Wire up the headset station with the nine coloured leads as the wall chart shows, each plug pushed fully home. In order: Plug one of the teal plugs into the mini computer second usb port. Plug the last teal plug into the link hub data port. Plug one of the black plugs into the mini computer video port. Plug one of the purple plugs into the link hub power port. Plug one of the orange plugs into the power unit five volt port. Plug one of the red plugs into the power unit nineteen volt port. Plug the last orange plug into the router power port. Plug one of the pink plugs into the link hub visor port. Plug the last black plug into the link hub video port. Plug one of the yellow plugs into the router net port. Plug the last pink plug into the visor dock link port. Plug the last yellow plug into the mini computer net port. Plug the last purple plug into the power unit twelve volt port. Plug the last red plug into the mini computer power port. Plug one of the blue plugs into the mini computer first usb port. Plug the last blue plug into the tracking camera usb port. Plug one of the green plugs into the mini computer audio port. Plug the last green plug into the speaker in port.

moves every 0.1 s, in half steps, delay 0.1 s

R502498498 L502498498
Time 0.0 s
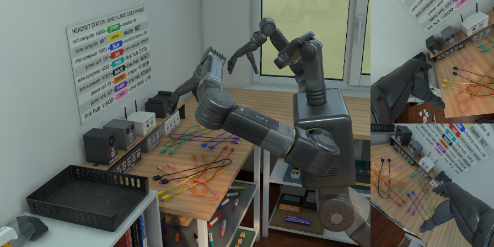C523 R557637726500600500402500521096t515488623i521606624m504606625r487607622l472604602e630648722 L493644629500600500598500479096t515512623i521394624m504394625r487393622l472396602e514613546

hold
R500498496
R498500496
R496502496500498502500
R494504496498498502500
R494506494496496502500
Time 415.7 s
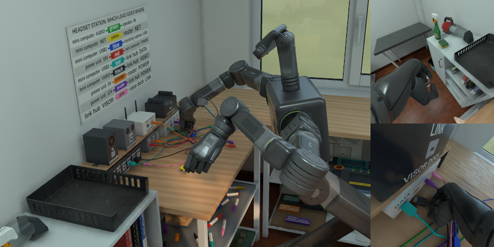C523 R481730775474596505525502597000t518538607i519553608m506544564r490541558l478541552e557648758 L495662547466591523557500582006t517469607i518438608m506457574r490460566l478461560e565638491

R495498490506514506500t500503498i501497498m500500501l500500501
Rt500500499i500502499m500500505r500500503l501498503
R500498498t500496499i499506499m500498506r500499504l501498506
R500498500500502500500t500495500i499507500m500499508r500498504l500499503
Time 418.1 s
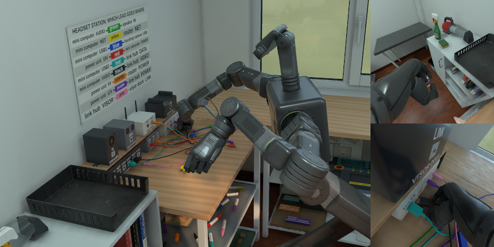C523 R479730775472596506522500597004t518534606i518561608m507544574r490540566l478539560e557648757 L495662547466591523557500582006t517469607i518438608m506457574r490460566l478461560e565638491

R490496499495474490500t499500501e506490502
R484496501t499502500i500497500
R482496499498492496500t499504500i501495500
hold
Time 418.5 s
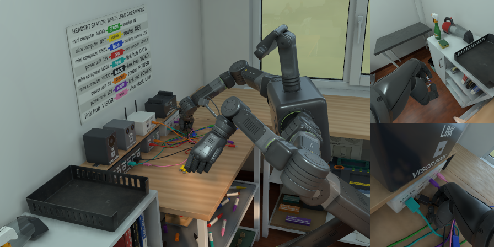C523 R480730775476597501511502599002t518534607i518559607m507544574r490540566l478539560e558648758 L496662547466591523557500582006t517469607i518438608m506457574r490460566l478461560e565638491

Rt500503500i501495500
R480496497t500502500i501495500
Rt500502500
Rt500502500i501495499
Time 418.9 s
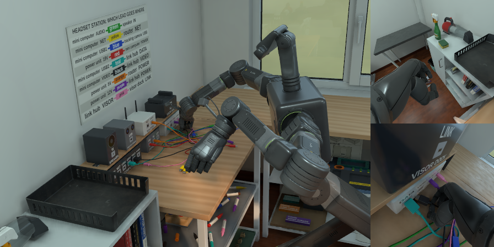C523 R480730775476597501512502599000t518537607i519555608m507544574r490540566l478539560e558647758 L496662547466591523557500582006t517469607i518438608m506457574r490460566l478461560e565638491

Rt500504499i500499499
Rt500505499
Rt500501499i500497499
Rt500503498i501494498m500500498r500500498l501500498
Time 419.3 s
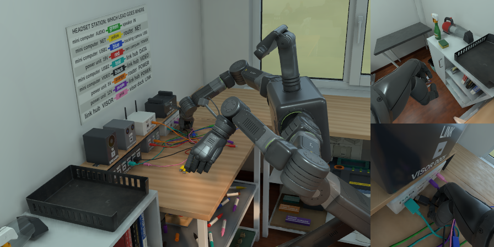C523 R480730775476597501512502599000t517539607i519555608m507544574r490540566l478539560e558648758 L496662547466591523557500582006t517469607i518438608m506457574r490460566l478461560e565638491

R480496497i501494497m500500497r500500497
R480496497500490496500t501504497m500500497l501500497
R480498495502490494500m500500497r499500497
R480500495m500500497r499500497l500500498
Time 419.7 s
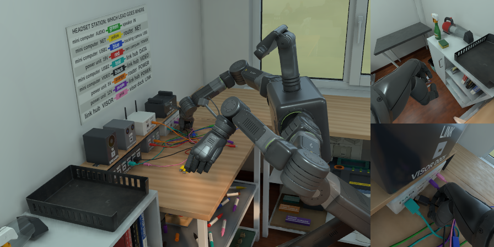C523 R480730775476597501511501599000t518539606i519554608m507544571r491540563l479539557e558648758 L496662547466591523557500582006t517469607i518438608m506457574r490460566l478461560e565638491

R478500494502492494500m500500497l500500498e488510495
R480500495500492494500m500500497r500500497l500500498
Rm500500497l500501498
Rm500500497r500501498l500501498
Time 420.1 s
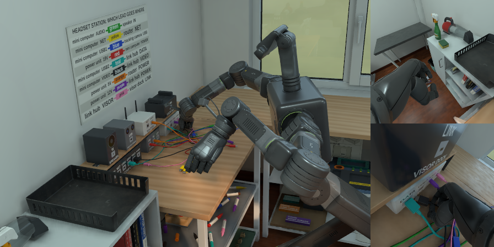C523 R480730775478597503512499599000t518539606i519554608m507544568r490540560l479540555e558649758 L496662547466591523557500582006t517469607i518438608m506457574r490460566l478461560e565638491

Rm500500497l500501498
Rr500501499
Rr500501499
R488498493498492498500t500506497i501493497r500501499
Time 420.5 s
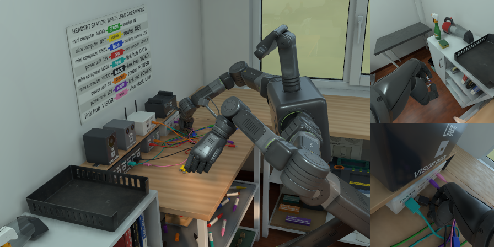C523 R480730775478597503512499599000t518539606i519554608m507544564r490541558l478541553e557649758 L496662547466591523557500582006t517469607i518438608m506457574r490460566l478461560e565638491

R504496494498496500500t501507496i502492496r500501499l500501499
R511494493500508502500m500501499r500501499
R507494492502520504500r500501498l500501499
R499494490504530506500
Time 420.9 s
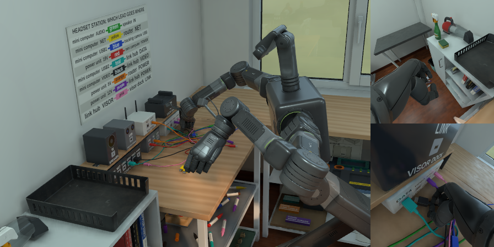C523 R482730775476597504517500599000t518539606i520554608m507545564r490542557l478542552e560649759 L495662547466591523557500582006t517469607i518438608m506457574r490460566l478461560e565638491

R497492490504534506500t500507496i500492496m500500499
R499492490504536506500
R502496494504534506500
R502498496504526506500t500505498i500495498
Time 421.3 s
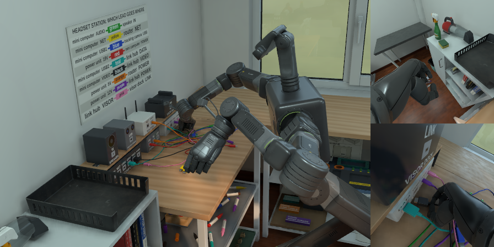C523 R481729774472595513541500591000t518539606i519553607m507545563r490543556l478542551e554650756 L495662547466591523557500582006t517469607i518438608m506457574r490460566l478461560e565638491

R502498498502516504500t500503499i500497499
Rm500500501r500500501
Ri501496498m500500502l501499501
Rr500500502
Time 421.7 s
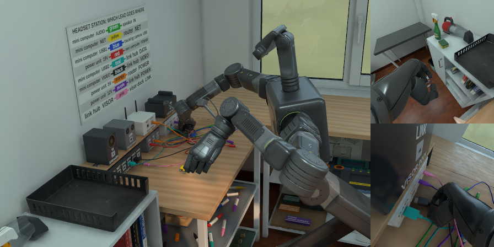C523 R482729774472595515548500588000t518539606i519553608m507545564r490543557l478542552e553650756 L495662547466591523557500582006t517469607i518438608m506457574r490460566l478461560e565638491

R500498500
hold
hold
R498500502502498502500t500503499i500497499m500499501r500499501l500500501
R494502502502496504500t500502499m499499502
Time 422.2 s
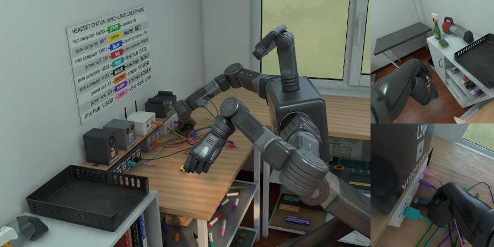C523 R481729774471594516547500588000t518539607i519553608m507545565r490542558l478541553e552650756 L495662547466591523557500582006t517469607i518438608m506457574r490460566l478461560e565638491

R492504503502494502500m499499503r500499502l500499502
R492502503500492502500
R492500503500490500500t500503498
R492500501500490498500
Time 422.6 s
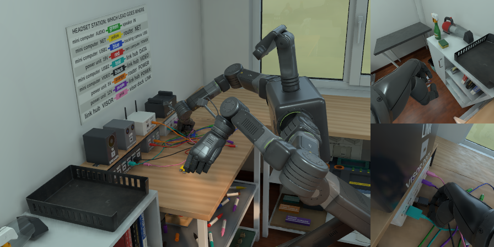C523 R480730774469594514543500590000t517538606i519553608m506544567r490541560l478540554e553651756 L495662547466591523557500582006t517469607i518438608m506457574r490460566l478461560e565638491

R490500501500488498500
R488500501500488500500
R486500501500490502500t501503499
R484500501500492502500
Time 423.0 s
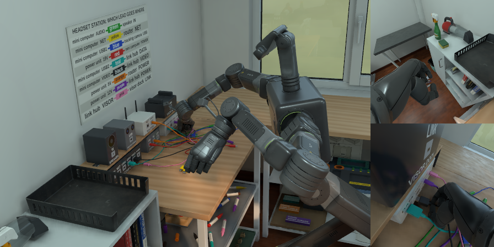C523 R479730774469594513536500593000t515538606i519554608m506544567r490541560l478540554e554651756 L496662547466591523557500582006t517469607i518438608m506457574r490460566l478461560e565638491

R484500501500494502500
R486500501500496504500
hold
R488500501500498502500
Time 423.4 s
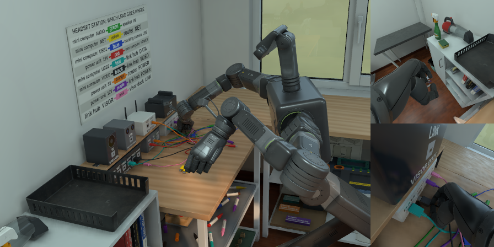C523 R478730774467594512534500594000t514538606i519554609m506544568r490541560l478540554e554651756 L496662547466591523557500582006t517469607i518438608m506457574r490460566l478461560e565638491

hold
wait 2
R494500500
R500500500
R506500500500498498500
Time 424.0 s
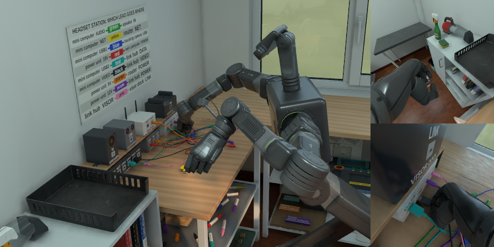C523 R478730774467594512534500594000t514538606i519554609m506544568r490541560l478540554e554651756 L496662547466591523557500582006t517469607i518438608m506457574r490460566l478461560e565638491

R508500503498500496500
hold
R504500500
hold
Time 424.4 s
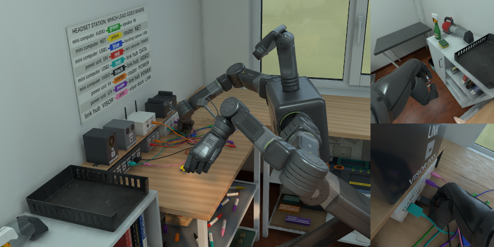C523 R479730774468594511533500594000t516538606i519554609m506544568r490541560l478540554e555650757 L495662547466591523557500582006t517469607i518438608m506457574r490460566l478461560e565638491

hold
hold
R508500497497500492500t502506498i501495497
R515500491495500484500t502508497i501493496m500501498r500501498l501501499
R519500489492498477500m500500497l501501498
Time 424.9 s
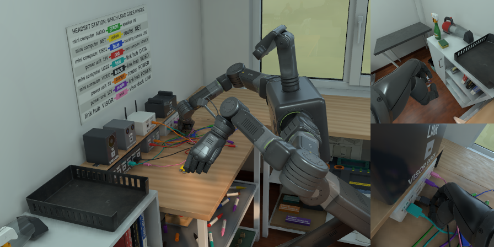C523 R480730774472595510533500594000t516538606i519554609m506544568r490541560l478540554e555650757 L495662547466591523557500582006t517469607i518438608m506457574r490460566l478461560e565638491

R519500489490496475500r500501497
R517500493492494479500m500501497l500501498
R512502495493494487500
hold
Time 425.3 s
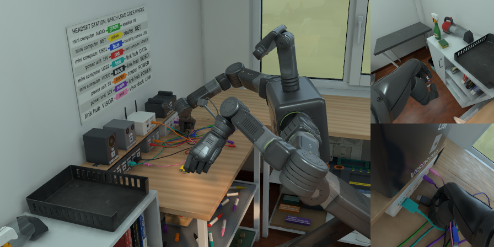C523 R484730772486599504531500595000t516538606i519553608m506545564r490543557l479541552e554650756 L495662547466591523557500582006t517469607i518438608m506457574r490460566l478461560e565638491

R504502498496498498500
R502502500498500498500
Rr499501499l500500499
hold
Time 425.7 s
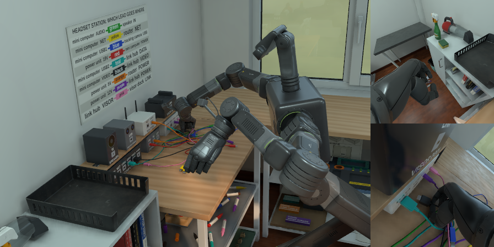C523 R484730772487599502530502595000t516538606i519553608m506545563r490543557l478542552e554650756 L495662547466591523557500582006t517469607i518438608m506457574r490460566l478461560e565638491

hold
R502500498500500502500t504514492i503487491m500499501r500499501l500500501
R500500498t505523484i505479483m500499502l501499502
Rt507529477i507474476m500500501l501500501
R500498500502500502500t506527480i506475479m500501500r500501499
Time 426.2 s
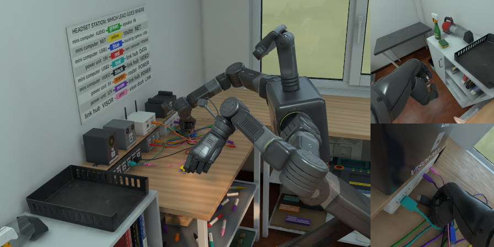C523 R484730772487599502530502595000t517542604i520551606m506544564r490542557l478541552e554650756 L495662547466591523557500582006t517469607i518438608m506457574r490460566l478461560e565638491

R500492500505502508500t505520485i505481485m500501498r500501498l500501498e504492502
R502486500509504515500t504517488i504483488m500501497
R498484502511510519500t504514492i503486491r500501498
R496486504511514519500t504513492i503487492
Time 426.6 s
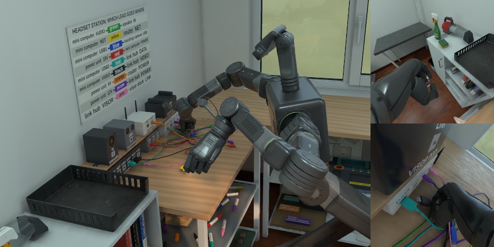C523 R484729772480598506531500595000t516543605i519550607m506546562r490543556l478542550e556649757 L495662547466591523557500582006t517469607i518438608m506457574r490460566l478461560e565638491

R492488505510514521500t504514491i503486490
R492488505510514521500t504515490i503485489m500500501
R494488506510514521500t505516490r500500501
R494490504511514519500i504484488
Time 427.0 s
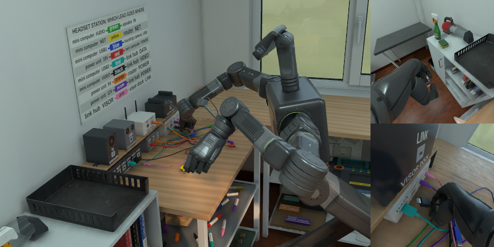C523 R482727774468593516541499591000t515542605i520550607m506546561r490544555l478542550e556649757 L495662547466591523557500582006t517469607i518438608m506457574r490460566l478461560e565638491

R496494502507508513500t505517489l500500501
R498496502504504506500i504483487
Rt505518488
Ri504482486
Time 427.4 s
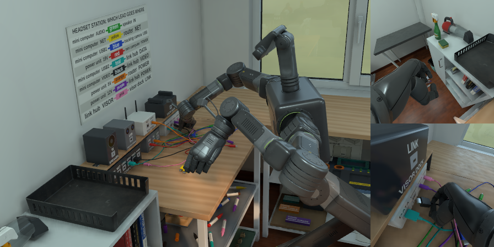C523 R480726775462590522546498589000t515543605i519550607m506546562r490544556l478542551e555650757 L495662547466591523557500582006t517469607i518438608m506457574r490460566l478461560e565638491

Rt505519487
Ri505481485
Rt506520486
R506500496496498494500t506521485i505480484
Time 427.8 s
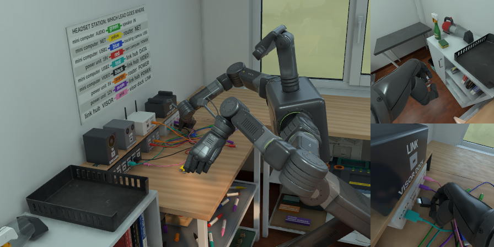C523 R480726775462590522546498589000t515543605i519550607m506546562r490544556l478542551e555650757 L495662547466591523557500582006t517469607i518438608m506457574r490460566l478461560e565638491

R512502495491494485500i505480483
R519504493488490479500t506522484
R523506494486488475500i505479482
R521508494484488473500t506522483
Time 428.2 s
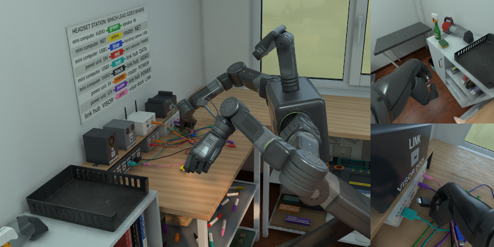C523 R483727774471595514542499591000t515543605i519550607m506546562r490544556l478542551e556649757 L495662547466591523557500582006t517469607i518438608m506457574r490460566l478461560e565638491

R516512495484490469500t507523482i506478481
R510510497490492475500t506520485i505481484m500499501r500499500
R506506496495496486500t504507495i502493493m500499504r500497503l501498503
R502500498498498496500t503492500i499509499m500498509r500497507l501498506
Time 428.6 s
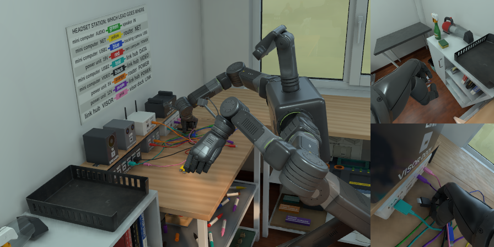C523 R487730772488599505535500593000t515543605i519550607m506545562r490543556l478542551e554649757 L495662547466591523557500582006t517469607i518438608m506457574r490460566l478461560e565638491

R502498500t502485503i498515501m500499507r500498508l501498507
Rt503483505i498517502r500499506
Rt501490502i499510501m500500502r500500504l500499503
Rm500500505
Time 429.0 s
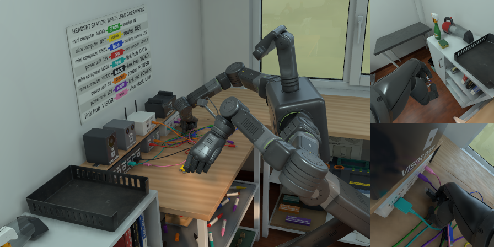C523 R487730772489599504535500594008t517531607i518564608m506544570r490540564l479540558e554649757 L495662547466591523557500582006t517469607i518438608m506457574r490460566l478461560e565638491

Rt500499499
Rt500500499i500499500m500500504
hold
hold
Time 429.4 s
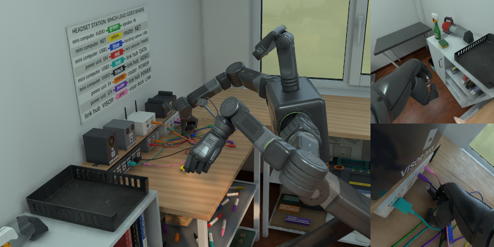C523 R487730772489599504535500594012t518528606i518567608m506543575r490540566l478539559e554649757 L495662547466591523557500582006t517469607i518438608m506457574r490460566l478461560e565638491

Ri500498500
hold
R502498500502502502500t499496500i499504500
R506498502504504506500t499492501i498509500m500501500
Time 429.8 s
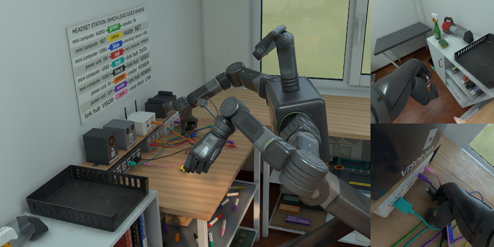C523 R487730772489599504535500594012t518528606i518566608m506543575r490540566l478539559e554649757 L495662547466591523557500582006t517469607i518438608m506457574r490460566l478461560e565638491

R508498505503506510500i498510500
Rt499495500i498507499
Rt499497500i499504499
Rm500500499
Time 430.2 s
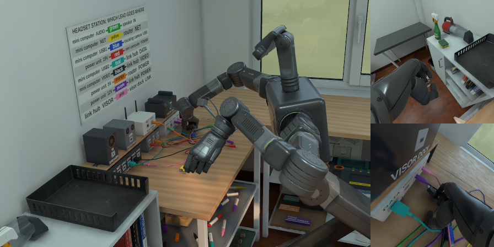C523 R488730773484599506538500593024t517520607i516575608m506544575r490540566l478539559e556649757 L495662547466591523557500582006t517469607i518438608m506457574r490460566l478461560e565638491

R502498500502502500500i499500500
hold
Ri500499500m500499500
Rt500501500i500499500
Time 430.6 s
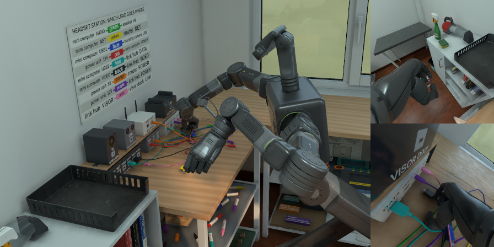C523 R487730773484598507539500592026t516519607i516576607m506544574r490540566l478539559e556649757 L495662547466591523557500582006t517469607i518438608m506457574r490460566l478461560e565638491

Ri500498500
hold
hold
hold
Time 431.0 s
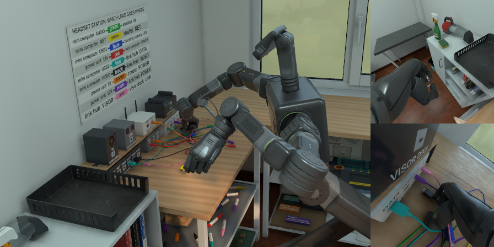C523 R488730773484598507539500592024t516519607i516574607m506543575r490540566l478539559e556649757 L495662547466591523557500582006t517469607i518438608m506457574r490460566l478461560e565638491

R504498504497506508500t500502500
R507498509495512516500t500505499i501494499m500500499r500500499
R509498513493516518500t500501500i500498500m500501500r500499500
R507498513495516516500t501502500i501496501
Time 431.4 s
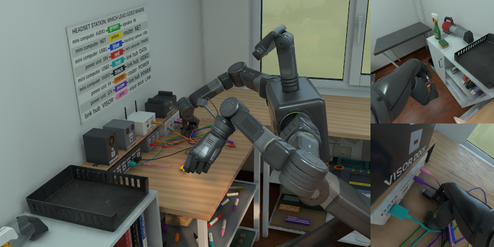C523 R488730774478597506543504590019t516522606i517571607m506543574r490540566l478539559e559650758 L495662547466591523557500582006t517469607i518438608m506457574r490460566l478461560e565638491

R505498510495516516500t501503500i500496501
R505498508495516516500t501506500
R505496508493516516500t500503500i500495500m500499500r500501500
R505496508493516514500t500503500
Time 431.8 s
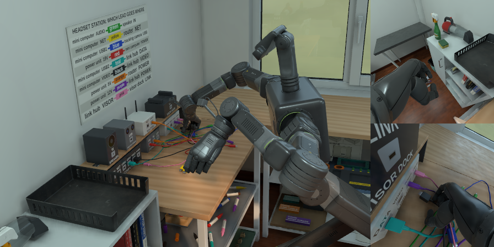C523 R488729776469595505552513585013t517526606i518565607m506544574r490540566l478539559e562650760 L495662547466591523557500582006t517469607i518438608m506457574r490460566l478461560e565638491

R506498506495510510500t500502500
Rt501503500
Rt500502499i500497499
Rt500506497i501493497m500500497r500500497l501501498
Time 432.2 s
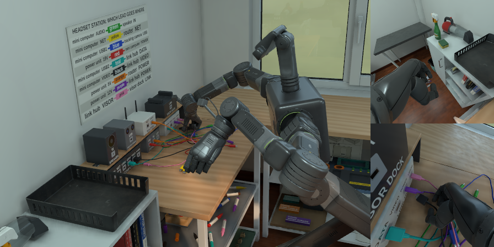C523 R488729777464593504556518581008t518529606i518562607m506543574r490540566l478539559e563650760 L495662547466591523557500582006t517469607i518438608m506457574r490460566l478461560e565638491

Rt500501500i500502501m500501500r499500500l501500500
Ri499505502r500500501
Ri499507503
Ri499505502m500500501l500500501
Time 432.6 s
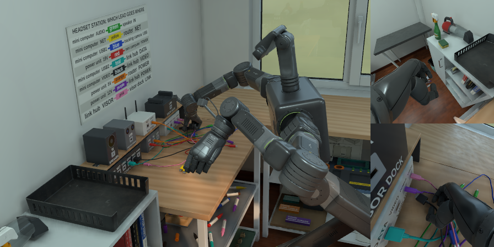C523 R489729777464593504556518581006t518531606i518561607m506544574r490540566l479539559e564650760 L495662547466591523557500582006t517469607i518438608m506457574r490460566l478461560e565638491

R500498500502502500500t500498500i499506501m500500501
R498498502506504500500
R494498502510506499500
R490498499512508499500
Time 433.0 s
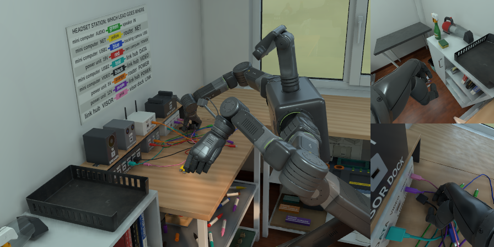C523 R488729778464593506556516581010t518530606i518565608m506544575r490540566l479539560e563650760 L495662547466591523557500582006t517469607i518438608m506457574r490460566l478461560e565638491

R488500499512508497500i499502500
R490500501512508497500m500500499e471496488
R492498501512506499500i499500500
R492496499508504501500
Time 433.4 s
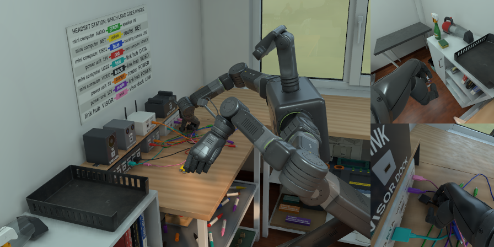C523 R486729778467593517561508579011t518529606i517567608m506544574r490540566l479539560e556650757 L495662547466591523557500582006t517469607i518438608m506457574r490460566l478461560e565638491

Ri500499500
Ri500498500
hold
hold
R500496502502502500500i500499499
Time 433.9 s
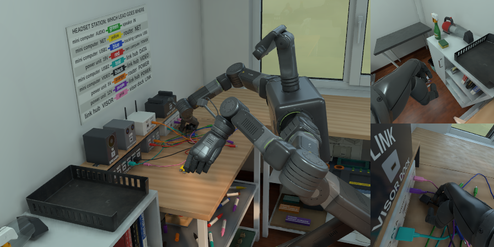C523 R485729778467592520562506578011t518529606i517566608m506544574r490540566l479539560e555650757 L495662547466591523557500582006t517469607i518438608m506457574r490460566l478461560e565638491

R498492504506504502500
R496490504508506505500i500499500
R498490504508506505500
hold
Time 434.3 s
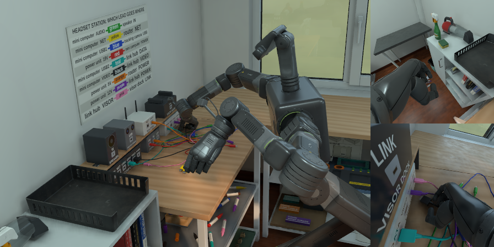C523 R484728779465591525565504576010t518529606i517565608m506544574r490540566l479539560e554650756 L495662547466591523557500582006t517469607i518438608m506457574r490460566l478461560e565638491

R500496502
hold
Rt500505501i501495500
hold
